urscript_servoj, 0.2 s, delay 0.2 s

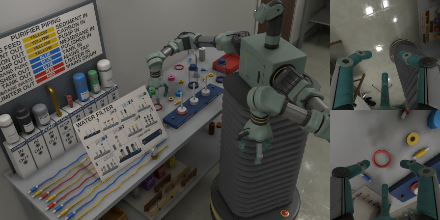R joints 65 60 -68 100 -139 112 46, 474 -371 876, -1 0 -100, -70 71 0, 77, tips 0 -47 147, 41 23 147, -40 23 147. L joints 133 79 -106 114 -126 141 -67, 346 433 1121, 1 0 -100, 64 -77 1, 69, tips 0 43 147, 37 -21 147, -37 -21 147. Torso joints 369. Base. Camera 888 1199 2017, -22 -77 -60, -95 32 -6
servoj([1.1279, 1.0400, -1.1938, 1.7417, -2.4246, 1.9531, 0.8088]) # right
rq_move(116) # right
set_thumb([0.000, -0.047, 0.147]) # right
set_index([0.041, 0.023, 0.147]) # right
set_middle([-0.040, 0.023, 0.147]) # right
servoj([2.3182, 1.3746, -1.8519, 1.9983, -2.2060, 2.4645, -1.1701]) # left
rq_move(131) # left
set_thumb([0.000, 0.043, 0.147]) # left
set_index([0.037, -0.021, 0.147]) # left
set_middle([-0.037, -0.021, 0.147]) # left
set_torso([0.369])
set_base([0.000, 0.000, 0.0000])

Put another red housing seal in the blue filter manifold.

servoj([1.1030, 1.0306, -1.1942, 1.6884, -2.4276, 1.9072, 0.7881]) # right
rq_move(115) # right
set_index([0.040, 0.023, 0.147]) # right
set_middle([-0.041, 0.023, 0.147]) # right
rq_move(130) # left
set_index([0.037, -0.022, 0.147]) # left
set_middle([-0.037, -0.022, 0.147]) # left
set_base([0.000, 0.000, 0.0004])
